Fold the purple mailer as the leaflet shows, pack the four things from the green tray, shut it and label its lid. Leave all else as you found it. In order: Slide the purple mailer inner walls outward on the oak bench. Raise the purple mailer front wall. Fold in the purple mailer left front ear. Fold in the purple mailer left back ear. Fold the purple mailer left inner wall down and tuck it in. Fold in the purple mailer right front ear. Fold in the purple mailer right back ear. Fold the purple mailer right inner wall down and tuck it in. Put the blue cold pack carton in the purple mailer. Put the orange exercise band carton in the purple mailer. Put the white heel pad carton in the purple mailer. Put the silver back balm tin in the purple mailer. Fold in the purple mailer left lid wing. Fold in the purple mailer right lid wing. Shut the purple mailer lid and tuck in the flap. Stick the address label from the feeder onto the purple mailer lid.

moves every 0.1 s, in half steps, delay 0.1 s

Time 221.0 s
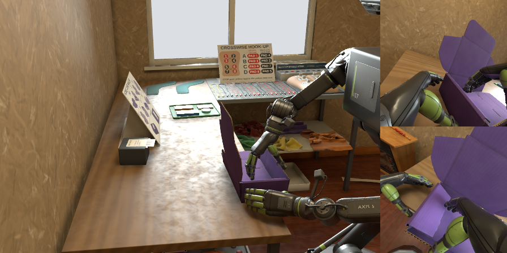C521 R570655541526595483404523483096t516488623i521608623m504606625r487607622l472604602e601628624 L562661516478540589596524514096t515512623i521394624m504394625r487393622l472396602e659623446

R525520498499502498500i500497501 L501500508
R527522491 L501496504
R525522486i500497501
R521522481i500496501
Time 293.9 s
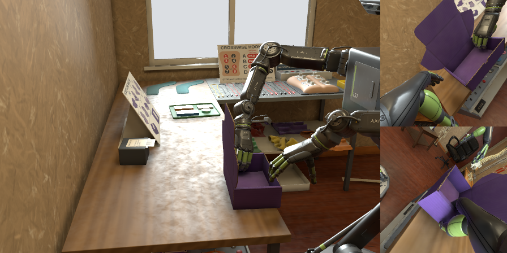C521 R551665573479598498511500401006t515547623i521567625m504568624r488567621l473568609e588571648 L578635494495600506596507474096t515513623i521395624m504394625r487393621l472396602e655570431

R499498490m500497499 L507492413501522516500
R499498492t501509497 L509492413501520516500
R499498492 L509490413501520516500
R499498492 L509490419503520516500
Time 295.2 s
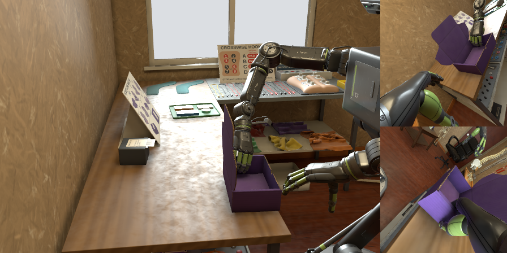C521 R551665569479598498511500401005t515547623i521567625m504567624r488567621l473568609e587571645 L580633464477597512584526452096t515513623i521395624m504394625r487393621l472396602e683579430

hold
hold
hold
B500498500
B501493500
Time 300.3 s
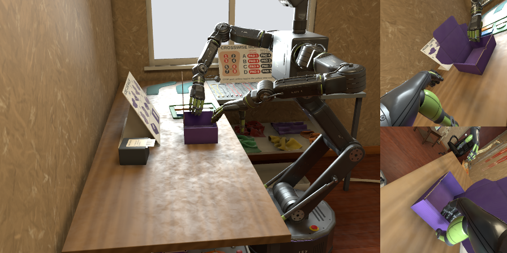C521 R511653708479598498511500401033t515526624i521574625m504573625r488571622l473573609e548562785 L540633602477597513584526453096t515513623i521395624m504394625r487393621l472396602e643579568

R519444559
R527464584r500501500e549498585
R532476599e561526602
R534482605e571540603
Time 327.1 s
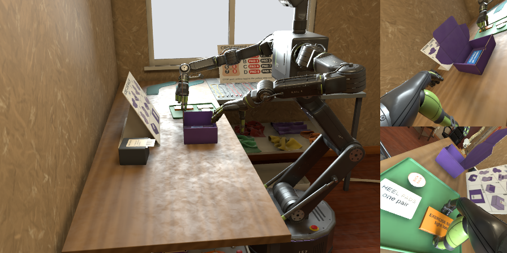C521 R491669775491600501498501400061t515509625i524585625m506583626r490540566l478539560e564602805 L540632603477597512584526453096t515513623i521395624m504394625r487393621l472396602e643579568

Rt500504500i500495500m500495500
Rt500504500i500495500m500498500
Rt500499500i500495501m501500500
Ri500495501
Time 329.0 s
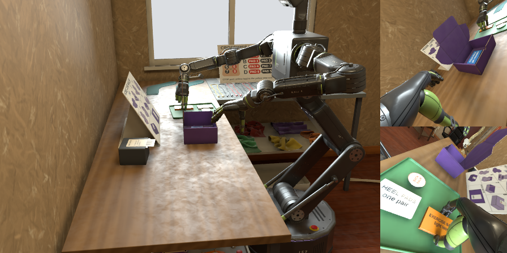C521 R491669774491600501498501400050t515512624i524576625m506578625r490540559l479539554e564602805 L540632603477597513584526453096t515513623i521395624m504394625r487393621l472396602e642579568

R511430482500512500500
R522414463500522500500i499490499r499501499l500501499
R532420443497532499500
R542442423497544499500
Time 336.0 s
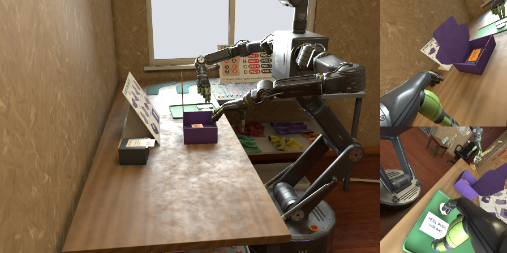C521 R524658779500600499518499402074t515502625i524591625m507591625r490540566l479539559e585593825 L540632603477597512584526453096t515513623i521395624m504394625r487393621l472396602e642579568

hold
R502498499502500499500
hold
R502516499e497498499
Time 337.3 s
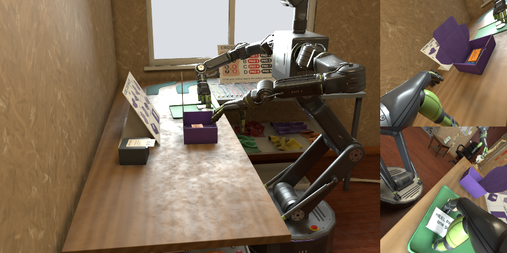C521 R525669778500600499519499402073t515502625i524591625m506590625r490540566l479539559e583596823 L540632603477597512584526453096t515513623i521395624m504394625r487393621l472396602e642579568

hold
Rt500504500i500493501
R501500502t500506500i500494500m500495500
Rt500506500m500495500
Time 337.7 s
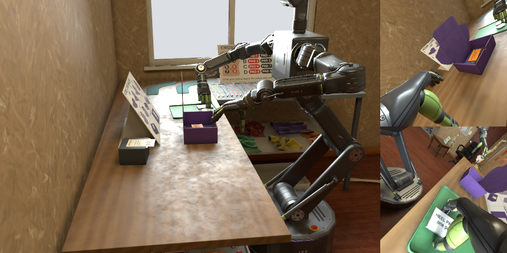C521 R525669778500600499519499402064t515506624i523584625m506586625r490540566l479539559e583596823 L540632603477597512584526453096t515513623i521395624m504394625r487393621l472396602e642579568

Rt500505500i500495500m500495500
Rt500505500i500495500m500495500
Rt500505500i500495500m500495500
Rt500499500i500495500m500501500
Rt500504500i500499500m500499500
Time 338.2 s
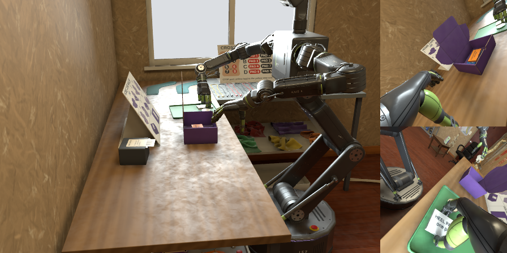C521 R525669778500600499519499402054t515511624i524579625m506580625r490540566l479539559e583596823 L540632603477597512584526453096t515513623i521395624m504394625r487393621l472396602e642579568

Rt501511499i500497500m500496499r500500498l500500499
Rt501518498i499494499m500492498r500500497l501500497
Rt501518498i499492499m500491498r500500497
Rt501518498i499490499m499490498r500500497l501501497
Rr500500497
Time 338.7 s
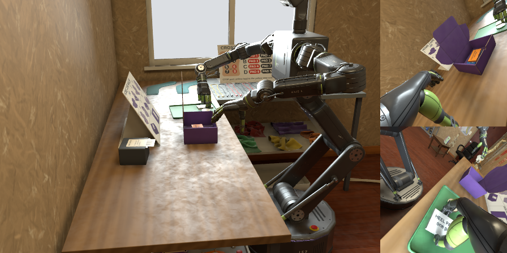C521 R525669778500600499519499402051t515513624i524579625m507580625r490540563l479539557e583596823 L540632603477597512584526453096t515513623i521395624m504394625r487393621l472396602e642579568

Rr500500497l500500498
Rr500500497l500500498
R500498500
R501474496501504502500r500501497l500501498
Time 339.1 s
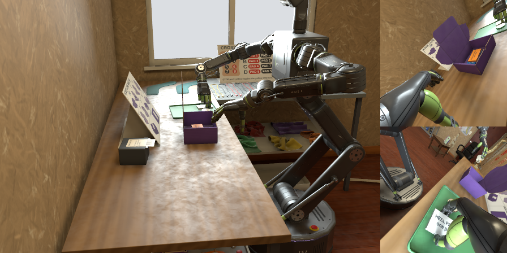C521 R525669778500600499519499402051t515513624i523579625m506579625r490540559l479540554e583596823 L540632603477597512584526453096t515513623i521395624m504394625r487393621l472396602e642579568

R498444488501508502500
R494420470500518500500
R493414452499530498500r499501499l500501499
R488430432498542501500
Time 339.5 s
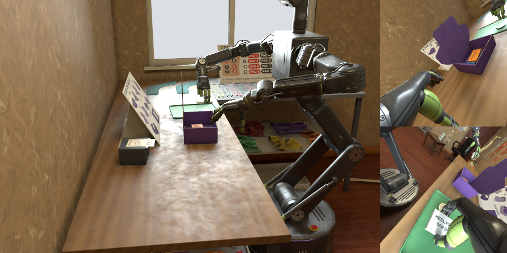C521 R524657774500600500509500400051t515513624i523579625m506579625r490541557l479541552e585593825 L540632603477597512584526453096t515513623i521395624m504394625r487393621l472396602e642579568

R486454418498552501500
R485472410500556500500t500518497r500502499l500500499e488492496
R483480404500558500500e478494490
R483482404498560501500
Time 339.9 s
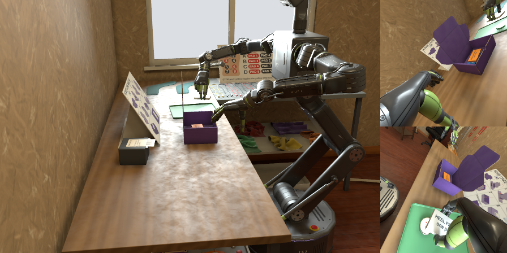C521 R521648756500600501471501404051t515513624i523578625m506579625r490543556l478542551e585590825 L540632603477597512584526453096t515513623i521395624m504394625r487393621l472396602e642579568

R484482406496558501500
R486484406498558501500
R485484402498558501500
R485488396498556501500
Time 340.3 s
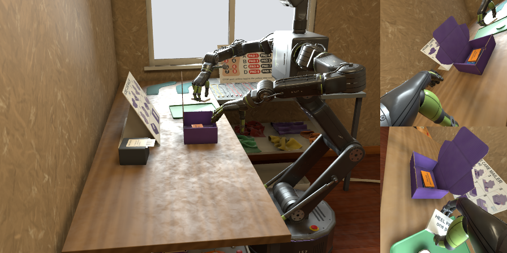C521 R517645736500600501434500425051t514513624i523578625m506579625r490543556l478542551e576591820 L540632603477597512584526453096t515513623i521395624m504394625r487393621l472396602e642579568

R487492389498552501500
R489496384498550501500
R491498383500550500500e425536375
R493500382500550500500e433528360
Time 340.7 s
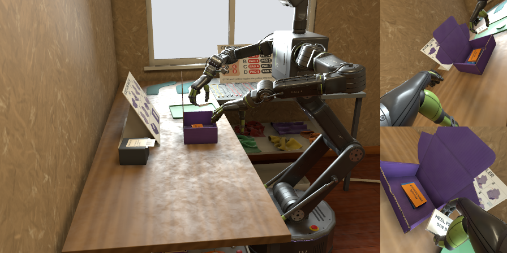C521 R514644711500600499411500455051t514513624i523578625m506579625r490543556l478542551e560599801 L540632603477597512584526453096t515513623i521395624m504394625r487393621l472396602e642579568

R491500383501548502500e446520354
R490506385501544502500e462518352
R490514392500538500500e479514358
R488534411500526500500e494514386
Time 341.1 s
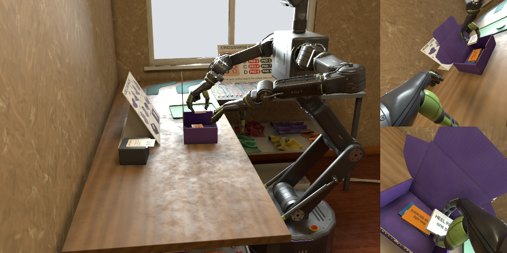C521 R512645686500600500401500487051t514513624i523578625m506579625r490543556l478542551e548604770 L540633602478597513584526453096t515513623i521395624m504394625r487393621l472396602e642579568

R485554435
R489562466
R496558489498500501500
R500538500
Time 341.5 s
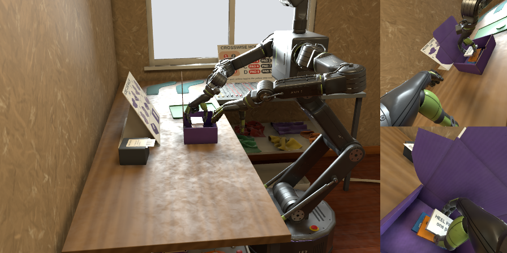C521 R510656673500600500400500495051t514513624i523578625m506579625r490543556l478542551e548608752 L540633602477597513584526453096t515513623i521395624m504394625r487393621l472396602e642579568

R501514502
hold
hold
hold
hold
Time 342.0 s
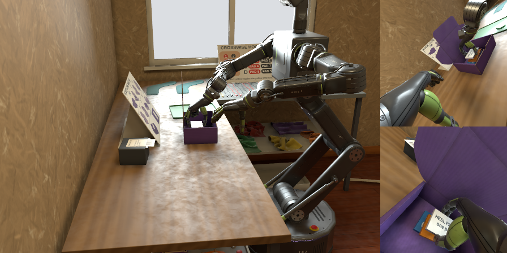C521 R509659673500600499400500495051t514513624i523578625m506579625r490543556l478542551e550611752 L540633602477597513584526453096t515513623i521395624m504394625r487393621l472396602e642579568

R501498504
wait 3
R501500504
R501506504
R501510502
R501510502
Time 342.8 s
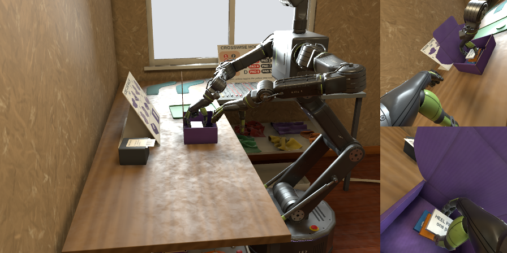C521 R509661674500600499400500495051t514513624i523578625m506579625r490543556l478542551e550611752 L540633602477597513584526453096t515513623i521395624m504394625r487393621l472396602e642579568

R501508502
R501508502
R503510501
R501498502
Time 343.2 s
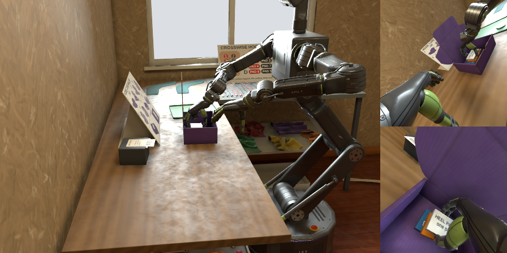C521 R509663674500600499400500495051t514513624i523578625m506579625r490543556l478542551e550612752 L540632602477597513584526453096t515513623i521395624m504394625r487393621l472396602e642579568

hold
R501498502
hold
hold
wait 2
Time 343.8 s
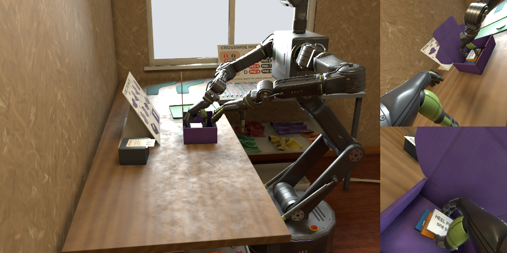C521 R509663674500600499400500495051t514513624i523578625m506579625r490543556l478542551e550612752 L540633602477597513584526453096t515513623i521395624m504394625r487393621l472396602e642579568

R503492501t502516498i499493499m501493499
R504482501t501507500i500497500m500497500
R506464504502502499500t500499500i500501500m500501500
R508446510t499497500i500503500m499502500
R512430525t500496500i500505500m500504500
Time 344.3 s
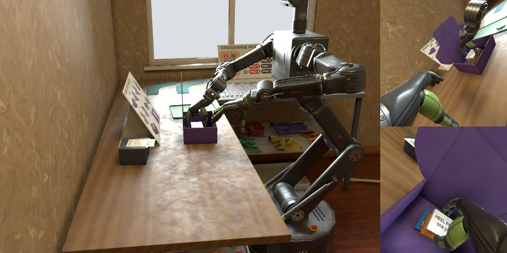C521 R510659674500600500400500496053t514512624i523579625m506580625r490543556l478542551e550611752 L540633602477597513584526453096t515513623i521395624m504394625r487393621l472396602e642579568

R517424547t500487500i500514500m500514500r500498504l500499503
R520442575t501489500m500512500e493478570
R517468598t501493500r500498507l501498506e503486592
R516486613m500502500r500500504l501499503e515496604
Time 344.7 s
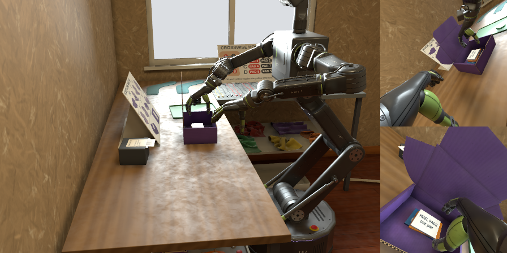C521 R513645683500600500400500496076t514501624i523592626m506592626r490542559l478541553e548606761 L540632602477597513584526453096t515513623i521395624m504394625r487393621l472396602e642579568

R516494619r500500504e526496611
R516498619500498500500l500500502e535490615
R515500617500494500500t500501500r500500502
R516508613502482499500r500500502
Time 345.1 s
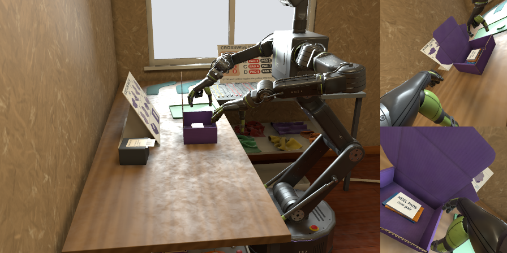C521 R515644708499600500400499496080t515499624i523594625m506594625r490541564l478540557e553605785 L540632603477597513584526453096t515513623i521395624m504394625r487393621l472396602e642579568

R518518606502470499500l501500502
R518526601502456499500r500499501
R520532599499444498500
R521534596499440498500
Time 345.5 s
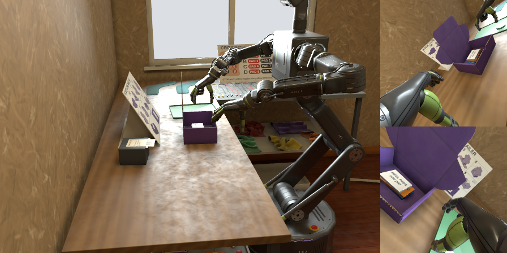C521 R519647730500600501403500474079t515500624i523594625m506594625r490541566l479539559e568601810 L540632603477597513584526453096t515513623i521395624m504394625r487393621l472396602e642579568

R520532594500442500500
R518530587500446500500e565448550
R516528581500450500500
R511520560500462500500
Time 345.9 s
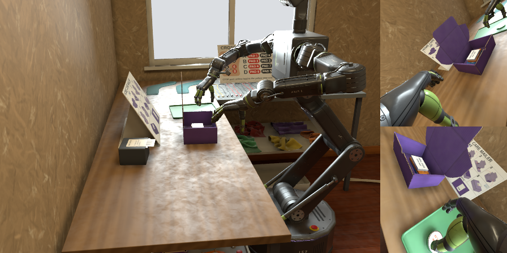C521 R523655750500600501423501436079t515500624i523594625m506594625r490540566l479539559e586591826 L540632603477597513584526453096t515513623i521395624m504394625r487393621l472396602e642579568

R506510530
hold
R500498500500500500500
hold
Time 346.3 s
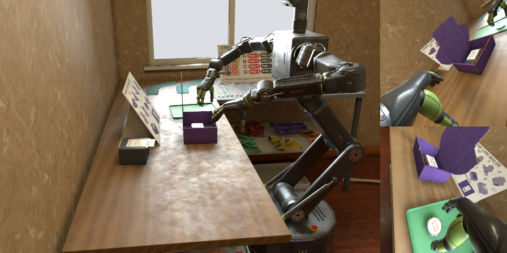C521 R524658758500600501434500425079t515500624i523594625m506594625r490540566l479539559e590587828 L540632603477597512584526453096t515513623i521395624m504394625r487393621l472396602e642579568

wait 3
R502500499
R501500497
hold
hold
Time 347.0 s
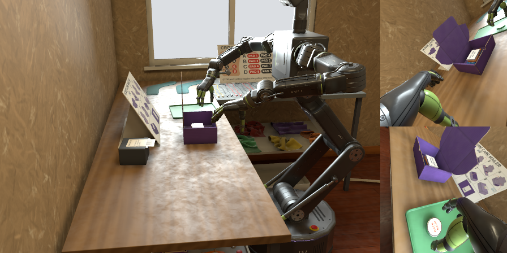C521 R524658757500600501434500425079t515500624i523594625m506594625r490540566l479539559e590588828 L540632603477597512584526453096t515513623i521395624m504394625r487393621l472396602e642579568

hold
R503502501
R502528499
R500554500
R500554500
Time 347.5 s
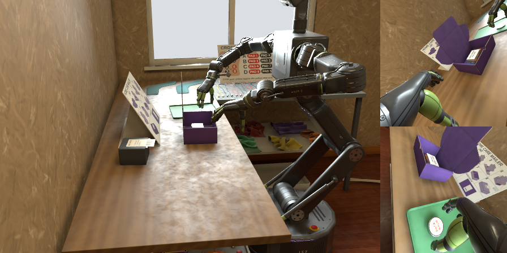C521 R524662757500600501434501425079t515500624i523594625m506594625r490540566l479539559e589588828 L540632603477597512584526453096t515513623i521395624m504394625r487393621l472396602e642579568

R501538502
R500518500
hold
hold
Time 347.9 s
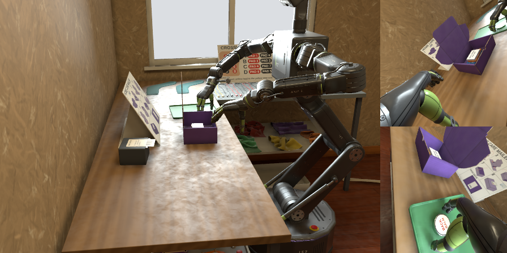C521 R524669757500600500434500425079t515500624i523594625m506594625r490540566l479539559e588592826 L540632603477597512584526453096t515513623i521395624m504394625r487393621l472396602e642579568

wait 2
Rt500505500i500495500m500495500
Rt500506500
Ri500495500m500495500
Rt500505500i500495500m500495500
Rt500505500i500495500m500495500
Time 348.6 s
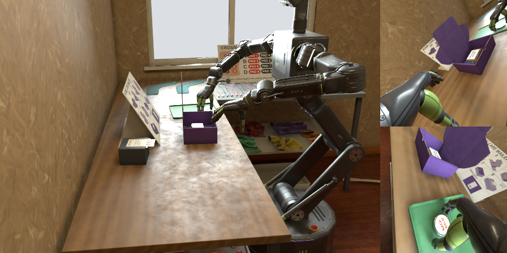C521 R524669757500600500434500425069t515505624i523589625m506589626r490540566l479539559e588592826 L540632603477597512584526453096t515513623i521395624m504394625r487393621l472396602e642579568

Rt500505500i500495500m500495500
Rt500505500i500495500m500495500
Rt500505500i500495500m500495500
Rt500504500i500495500m500495500
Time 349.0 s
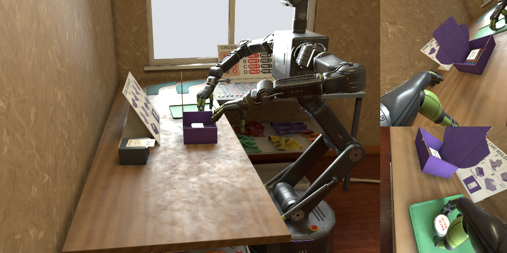C521 R524669757500600500434500425057t515511624i523583625m506583626r490540566l479539559e588592826 L540632603477597512584526453096t515513623i521395624m504394625r487393621l472396602e642579568

Rt500504500i500495500m500495500
Rt500504500i500495500m500498500
Rt500499500i500499500m501500500
Rt500506500i500498500m500497499r500500499
Rt501513498i500495499m500493498r500500497l500500497
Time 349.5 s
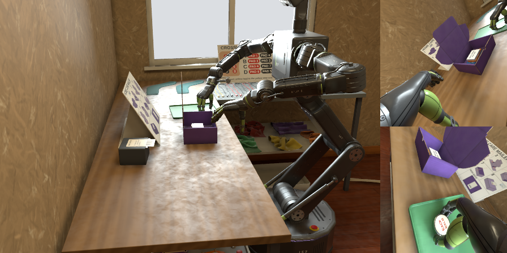C521 R524669757500600500434500425050t515513624i523577625m506578626r490540566l479539559e588592826 L540632603477597512584526453096t515513623i521395624m504394625r487393621l472396602e642579568

Rt501519497i499492499m500491498
Rr500500497
Ri499491499m500489498r500500497l501501498
Rl501501498
Rr500500497l501501498
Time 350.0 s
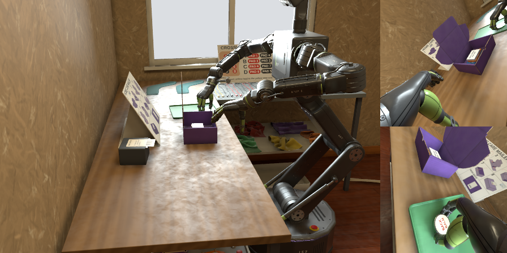C521 R524669757500600500434500425047t516515624i524577625m506578625r490540562l479540556e588592826 L540632603477597512584526453096t515513623i521395624m504394625r487393621l472396602e642579568

Rt501518497l500500498
R502484499r500501497l500500498
R501458497500502500500
R498432488500506500500r500501498l500501498
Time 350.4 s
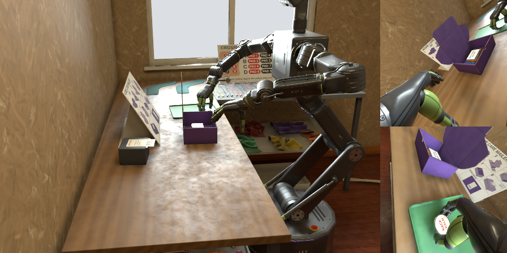C521 R524667757500600500434500425047t516515624i524576625m506577626r490541558l479541553e588592827 L540632603477597512584526453096t515513623i521395624m504394625r487393621l472396602e642579568

R494416475500512500500
R488418451500524500500
R481436428500536500500r499501499e447504473
R475456411500546500500e423522451
